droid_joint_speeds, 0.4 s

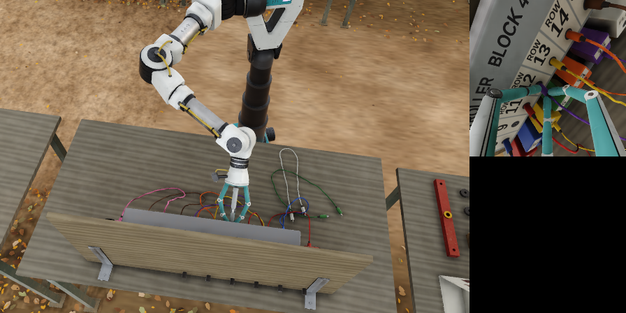R joints 92 48 -105 89 -133 60 77, 742 -316 240, 66 -24 -71, -67 24 -70, 12, tips 0 -21 200, 8 3 197, -7 3 197. Torso joints 501. Base. Camera 1186 -473 1426, -50 16 -85, 23 97 5

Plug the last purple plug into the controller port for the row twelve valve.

[-0.01, -0.04, 0.02, -0.16, 0.07, -0.07, -0.13, 0.91, 0.000, 0.000, 0.000, 0.000, 0.000, 0.000, 0.000, 0.000, 0.000, 0.000, 0.000, 0.000, 0.000]
